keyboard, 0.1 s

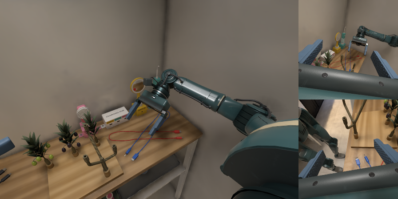R -34 392 375, -56 55 -63, -74 2 68, 110. L -279 193 170, 53 7 84, 84 4 -53, 110. Base. Head -32 37. Camera 585, 0 60 80, 100 0 0

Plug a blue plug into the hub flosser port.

R> d1 f1 w1
